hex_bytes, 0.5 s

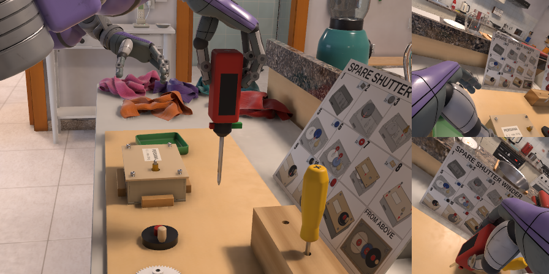R 35 164 746, -3 100 0, 98 3 20, 36, tips 15 21 124, 21 71 126, 4 71 125, -12 71 122. L -140 247 1130, 16 54 -82, -98 1 -19, 85, tips 15 3 125, 21 -97 125, 4 -97 126, -13 -97 122. Base. Camera 445, 1 33 94, 100 -3 0

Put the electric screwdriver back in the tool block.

468B177D0800800800C968008008008008008008008008008008008008008008008008008001E8800800800800800800800800800800800800800800800
